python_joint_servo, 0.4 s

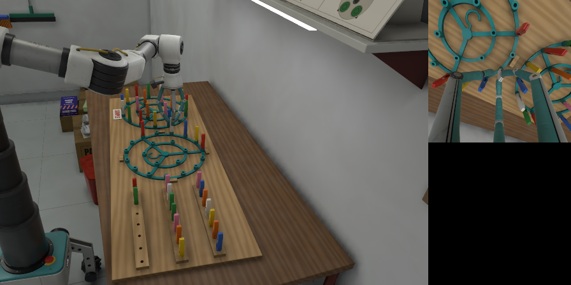R joints 73 5 -88 75 73 -87 -20, 608 86 84, 0 -2 -100, 0 100 -2, 19, tips 0 -22 199, 12 5 199, -12 5 199. Torso joints 490. Base. Camera 436 -1111 769, 24 81 -54, 97 -24 7
arm.servo_j([1.277, 0.096, -1.533, 1.313, 1.272, -1.520, -0.346])
arm.gripper.move(0.019)
arm.move_thumb(0.000, -0.022, 0.199)
arm.move_index(0.012, 0.005, 0.199)
arm.move_middle(-0.012, 0.005, 0.199)
torso.move(0.490)
base.move(0.000, 0.000, 0.000)

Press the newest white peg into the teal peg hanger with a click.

arm.servo_j([1.296, 0.099, -1.519, 1.331, 1.285, -1.544, -0.337])
arm.gripper.move(0.027)
arm.move_thumb(0.000, -0.020, 0.199)
arm.move_index(0.018, 0.009, 0.199)
arm.move_middle(-0.017, 0.009, 0.199)
